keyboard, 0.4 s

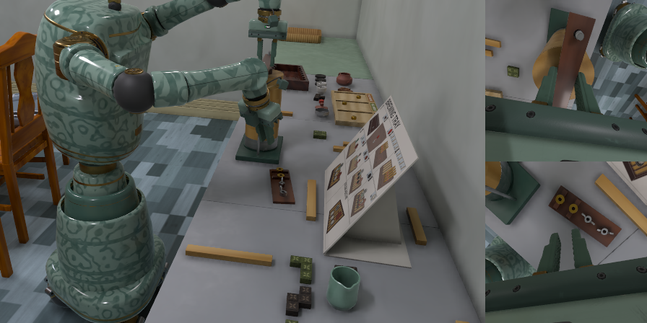R 87 469 1112, 26 92 28, 73 0 -68, 18. L 86 309 1332, 0 100 1, -99 0 15, 27. Base. Camera 618, 2 44 90, 100 -4 0

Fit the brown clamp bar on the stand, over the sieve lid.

L> f6 x26
